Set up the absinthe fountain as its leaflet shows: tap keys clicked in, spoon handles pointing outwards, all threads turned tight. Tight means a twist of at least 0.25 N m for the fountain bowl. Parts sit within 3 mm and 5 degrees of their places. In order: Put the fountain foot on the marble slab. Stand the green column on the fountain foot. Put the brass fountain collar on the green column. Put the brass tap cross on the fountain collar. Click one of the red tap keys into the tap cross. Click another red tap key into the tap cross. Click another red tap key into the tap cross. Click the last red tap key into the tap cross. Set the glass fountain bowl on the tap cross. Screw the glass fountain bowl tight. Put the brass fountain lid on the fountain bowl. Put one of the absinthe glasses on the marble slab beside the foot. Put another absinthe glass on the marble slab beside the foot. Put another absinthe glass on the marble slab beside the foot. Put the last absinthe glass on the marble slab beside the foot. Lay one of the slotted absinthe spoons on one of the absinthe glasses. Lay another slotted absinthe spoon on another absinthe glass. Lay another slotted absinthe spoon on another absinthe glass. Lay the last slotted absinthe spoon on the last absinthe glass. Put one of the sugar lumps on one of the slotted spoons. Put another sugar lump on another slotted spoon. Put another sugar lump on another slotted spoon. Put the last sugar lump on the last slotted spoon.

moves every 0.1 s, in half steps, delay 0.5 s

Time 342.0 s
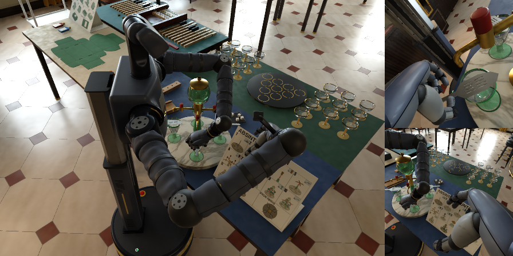C543 R551661408457587525550500587080t515499625i524594625m506594625r490541566l478539559e498654344 L507749483496600509600504501013t517473607i518434608m506456574r490458564l478461559e535671547

Rt500495500i496506500m499477492
Rt500491499i493509499m499456472
Rt500491498i493508498m500459457
Rt500494498m501476460
hold
Rt500498500
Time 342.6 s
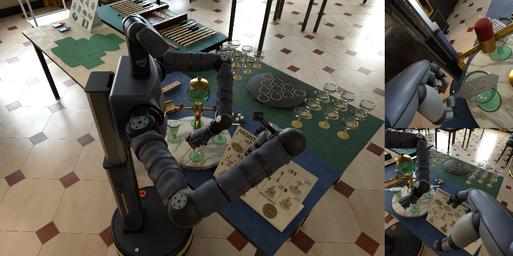C543 R551661408457587525550500587080t515499625i524595625m506593625r490541566l478539559e498654344 L507747483495600509600504501013t517473607i518434608m506456574r490460566l478461560e535671547

Rm500499497
hold
L500494500500498500500
L504468504500486500500e498474518
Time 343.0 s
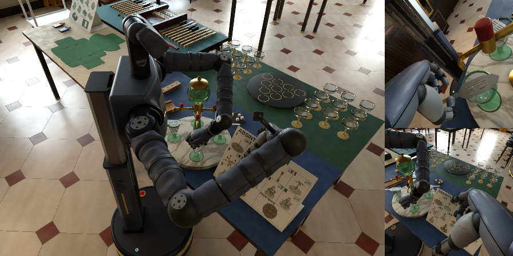C543 R551661408457587525550500587070t515490623i516605624m505545583r490541566l478539559e498654344 L507747483495600509600504501013t517473607i518434608m506456574r490460566l478461560e535671547

L511438507502474500500e494456537
Re496496498 L515406508504462500500e487440552
L517386512504452500500e479430563
L520376514504450502500e471428567
